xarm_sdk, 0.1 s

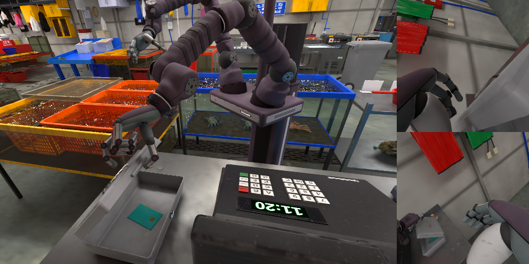R 566 -111 364, -1 87 -50, 99 -6 -12, 114, tips 15 -24 137, 21 109 141, 4 109 141, -13 110 136, -28 111 118. L 816 378 185, 40 54 -74, -88 45 -15, 36, tips 15 -6 129, 15 -78 129, 7 -35 80, -9 -32 70, -22 -32 63. Camera 857 771 476, -44 -75 -49, -85 52 -4
right.set_servo_cartesian([565.8, -110.8, 364.4, -166.6, -59.2, 74.9])
right.set_gripper_position(850)
right.move_thumb(15.1, -24.4, 137.4)
right.move_index(21.1, 109.2, 140.6)
right.move_middle(3.9, 109.5, 140.5)
right.move_ring(-12.6, 110.0, 135.9)
right.move_little(-28.1, 111.1, 118.1)
left.set_servo_cartesian([816.2, 377.9, 185.1, -168.7, 41.2, -109.4])
left.set_gripper_position(268)
left.move_thumb(15.3, -5.5, 128.9)
left.move_index(14.8, -78.1, 129.4)
left.move_middle(6.6, -34.9, 79.7)
left.move_ring(-8.7, -32.2, 69.9)
left.move_little(-22.3, -31.6, 62.5)

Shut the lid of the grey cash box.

right.set_servo_cartesian([565.8, -110.7, 364.4, -166.7, -59.2, 75.0])
left.set_servo_cartesian([801.7, 396.7, 168.2, -156.4, 36.7, -96.1])
left.set_gripper_position(265)
left.move_thumb(14.8, -5.5, 129.5)
left.move_index(14.8, -78.0, 129.4)
left.move_middle(6.6, -34.9, 79.2)
left.move_ring(-8.7, -32.4, 69.9)
left.move_little(-22.3, -31.6, 62.3)
